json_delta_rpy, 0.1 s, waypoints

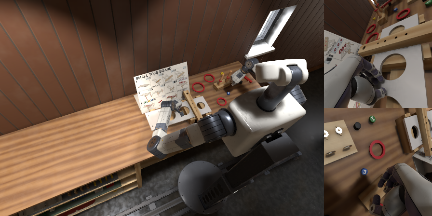R 518 -419 139, 39 -34 -86, -26 85 -45, 9, tips 17 30 106, 18 64 107, 6 44 74, -10 40 66, -21 39 60. L 480 112 81, 6 -9 -99, -50 86 -11, 13, tips 15 -33 125, 21 -61 126, 4 -61 125, -13 -62 122, -27 -64 109. Base. Camera -200 616 1362, 48 -27 -84, -40 -91 6

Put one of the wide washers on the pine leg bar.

{"right": {"position": {"x": -23.1, "y": 6.9, "z": 5.8}, "rotation": {"roll": 4.4, "pitch": 8.4, "yaw": 3.8}, "thumb": {"thumb_x": -0.1, "thumb_y": -0.5, "thumb_z": 0.8}, "index": {"index_x": -0.1, "index_y": 0.1, "index_z": 0.0}, "middle": {"middle_x": 0.0, "middle_y": -0.2, "middle_z": 0.1}, "ring": {"ring_x": -0.2, "ring_y": -0.4, "ring_z": -0.4}, "little": {"little_x": -0.5, "little_y": -0.3, "little_z": 0.1}}, "left": {"position": {"x": -1.1, "y": 0.0, "z": -9.3}, "rotation": {"roll": -0.1, "pitch": 0.1, "yaw": -0.2}, "grip": 0.18, "thumb": {"thumb_x": -0.9, "thumb_y": 3.8, "thumb_z": 1.0}, "index": {"index_x": 0.0, "index_y": -0.3, "index_z": -0.6}, "middle": {"middle_x": 0.0, "middle_y": 0.2, "middle_z": -0.7}, "ring": {"ring_x": 0.0, "ring_y": 0.1, "ring_z": 0.0}, "little": {"little_x": 0.1, "little_y": 0.0, "little_z": 0.0}}, "base": {"forward": 0.3, "left": 0.2, "turn_left": 0.0}}
